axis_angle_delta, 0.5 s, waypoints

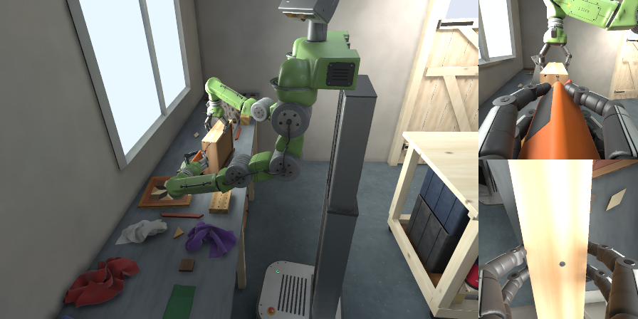R 540 -360 1061, 0 -1 -100, 100 -3 0, 73, tips 18 -46 146, 18 42 146, -18 43 146, -18 -46 146. L 530 -72 1057, -2 -100 2, -100 2 1, 16, tips 20 15 144, 18 -17 145, -18 -19 145, -18 19 145. Base. Camera 20 1003 1729, 24 -82 -51, -97 -26 -5

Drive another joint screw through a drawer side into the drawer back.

right position: 0.1 0.6 0.1; rotation: 0.95 0.28 -0.12 0.4; gripper: 5.8; thumb: 0.1 4.0 -1.0; index: 0.0 -5.8 -2.5; middle: 0.0 -5.9 -2.6; ring: 0.0 6.2 -2.6
left position: -0.1 -1.0 0.1; rotation: 0.37 -0.91 0.18 0.4; gripper: 0.1; thumb: -0.1 -3.1 -1.9; index: 0.0 4.5 -3.3; middle: 0.0 4.7 -3.4; ring: 0.0 -4.7 -3.4
base: 0.0 0.0 0.0
